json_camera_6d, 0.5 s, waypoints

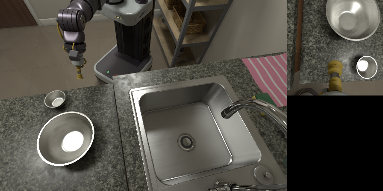R -238 -66 583, -6 88 46, -86 20 -48, 40. Camera 678, 5 -51 -86
{"arm": {"position": [-0.238, -0.066, 0.583], "rotation": [0.515, 0.425, -0.744, -0.855, 0.196, -0.480], "gripper": 0.040}}

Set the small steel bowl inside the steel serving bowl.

{"arm": {"position": [-0.398, -0.003, 0.675], "rotation": [0.311, 0.827, -0.469, -0.949, 0.247, -0.195], "gripper": 0.040}}
